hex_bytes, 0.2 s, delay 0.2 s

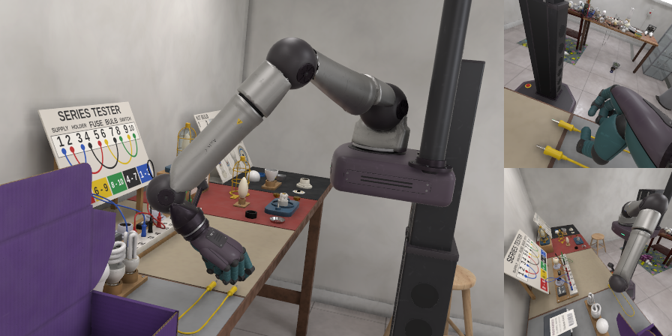R -6 456 1015, 12 93 34, 95 0 -32, 10, tips 17 29 106, 17 65 108, 6 43 74, -10 40 66, -21 39 60. Base. Camera 506, 2 21 98, 100 -9 0

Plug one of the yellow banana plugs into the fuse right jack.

80F7FE9028028037F1E56800800800800800800800800800800800800800800800800800800
